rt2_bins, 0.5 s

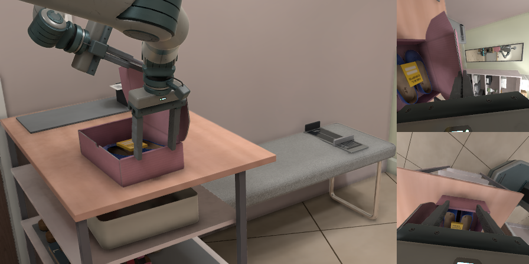R 579 17 827, -3 23 -97, -99 -15 0, 83. L 607 167 999, 86 11 -50, 49 7 87, 2. Base. Camera 178 -1142 1331, 38 85 -36, 90 -42 -5

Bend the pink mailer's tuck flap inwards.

0 128 128 128 128 128 128 88 126 128 123 137 59 126 255 128 128 128
